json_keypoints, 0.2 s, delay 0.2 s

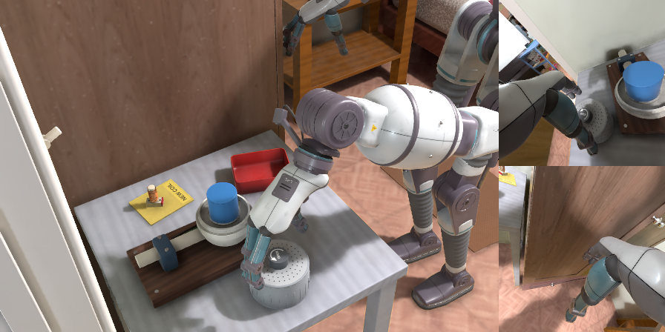R 359 -193 884, 0 -1 -100, 89 -47 0, 119, tips 21 -14 152, 30 130 154, 6 130 155. L 723 413 897, 0 0 -100, -87 -49 0, 119, tips 21 13 152, 30 -128 154, 6 -128 155. Base. Camera 951 1017 1659, -23 -72 -66, -94 35 -6
{"right": {"points": [359.2, -192.1, 1003.8, 297.7, -160.4, 883.6, 420.7, -225.1, 884.0], "thumb": [21.3, -13.6, 151.9], "index": [29.9, 129.6, 153.6], "middle": [5.7, 130.3, 154.5]}, "left": {"points": [723.2, 412.9, 1017.4, 662.1, 379.1, 897.6, 783.4, 447.0, 897.2], "thumb": [21.3, 12.5, 152.2], "index": [30.2, -127.8, 154.2], "middle": [5.5, -127.8, 155.0]}, "base": [0.0, 0.0, 0.000]}

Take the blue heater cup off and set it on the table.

{"right": {"thumb": [21.2, -13.5, 151.9], "index": [30.0, 129.5, 153.6]}, "left": {"points": [723.3, 412.5, 1037.9, 666.8, 381.2, 918.2, 778.7, 443.9, 917.7], "thumb": [21.4, 4.5, 153.4], "index": [30.2, -120.3, 155.2], "middle": [5.5, -122.3, 155.0]}, "base": [-0.2, 0.0, 0.000]}
